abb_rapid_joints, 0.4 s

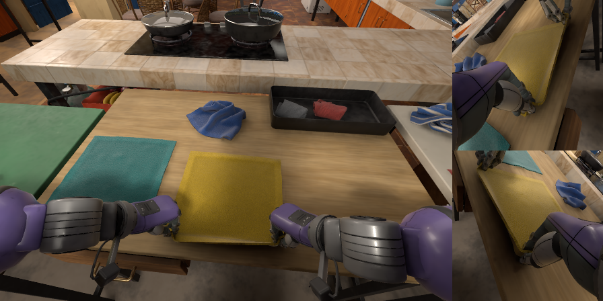R joints 78 66 -94 143 -161 58 -122, 316 -125 824, -4 -2 -100, 82 57 -5, 0, tips 15 40 125, 23 52 126, 5 51 126, -13 47 122. L joints 94 69 -109 137 28 -40 43, 335 133 824, 0 -1 -100, -67 74 0, 0, tips 15 -41 126, 21 -54 127, 4 -51 127, -13 -47 122. Torso joints 427. Base. Head 0 49. Camera 166 0 1306, 66 0 -75, 0 -100 0
T_ROB_R: MoveAbsJ [77.6,66.2,-94.5,143.2,-160.8,58.2,-122.3], vmax, fine, tool0;
T_ROB_R: g_MoveTo 0.0;
T_ROB_R: Set_thumb [15.1,40.1,125.1];
T_ROB_R: Set_index [22.6,52.3,126.3];
T_ROB_R: Set_middle [4.6,50.6,125.9];
T_ROB_R: Set_ring [-12.8,47.1,121.5];
T_ROB_L: MoveAbsJ [94.4,69.1,-109.1,137.2,28.0,-39.6,43.4], vmax, fine, tool0;
T_ROB_L: g_MoveTo 0.0;
T_ROB_L: Set_thumb [15.2,-40.9,126.0];
T_ROB_L: Set_index [21.1,-53.7,126.6];
T_ROB_L: Set_middle [4.1,-50.8,127.0];
T_ROB_L: Set_ring [-12.7,-46.6,121.9];
Set_torso [427.0];
Set_base [0.0,0.0,0.0];
Set_head [0.1,48.7];

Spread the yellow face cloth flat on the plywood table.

T_ROB_R: MoveAbsJ [78.4,65.9,-94.6,143.4,-158.5,59.9,-123.2], vmax, fine, tool0;
T_ROB_R: Set_thumb [15.9,37.3,123.1];
T_ROB_R: Set_index [21.2,59.6,125.4];
T_ROB_R: Set_middle [3.6,61.6,124.9];
T_ROB_R: Set_ring [-12.8,58.1,121.5];
T_ROB_L: MoveAbsJ [94.3,70.0,-109.3,137.6,27.9,-39.3,43.0], vmax, fine, tool0;
T_ROB_L: Set_thumb [15.2,-38.9,124.0];
T_ROB_L: Set_index [21.1,-59.7,125.6];
T_ROB_L: Set_middle [4.1,-60.9,126.0];
T_ROB_L: Set_ring [-13.7,-59.7,122.8];
Set_base [0.1,0.1,0.0];
